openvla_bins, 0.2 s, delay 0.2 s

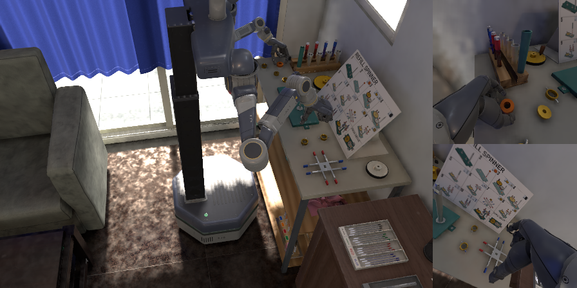R 398 -94 1467, 1 66 75, 99 -12 9, 72, tips 15 -12 123, 15 105 124, 6 44 74, -10 40 66, -22 39 59. L 353 -455 2048, 10 96 26, -99 12 -9, 29, tips 15 -16 125, 15 -77 125, 6 -44 74, -10 -40 66, -22 -39 60. Base. Camera 2069, -2 -66 -75

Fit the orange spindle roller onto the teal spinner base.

128 128 128 128 128 128 191 128 128 128 128 128 128 128 128 128 128 128 128 128 128 128 128 128 128 128 128 128 53 128 126 128 128 130 128 128 128 128 128 128 128 128 128 128 128 128 128
